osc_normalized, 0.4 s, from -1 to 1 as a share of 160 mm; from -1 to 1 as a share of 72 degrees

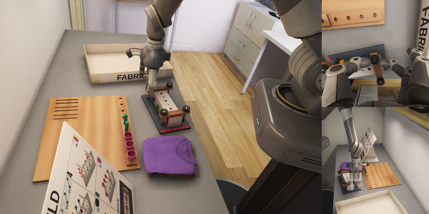R 522 -173 83, 0 0 -100, 33 -94 0, 19, tips 0 -23 159, 30 94 176, 0 19 161, -30 106 172. Camera 367 574 588, 10 -77 -62, -96 -23 14

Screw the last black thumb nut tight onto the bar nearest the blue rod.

[-0.003, -0.003, 0.000, -0.004, 0.000, -0.124, 0.94, 0.000, 0.000, 0.000, 0.000, 0.000, 0.000, 0.000, 0.000, 0.000, 0.000, 0.000, 0.000]
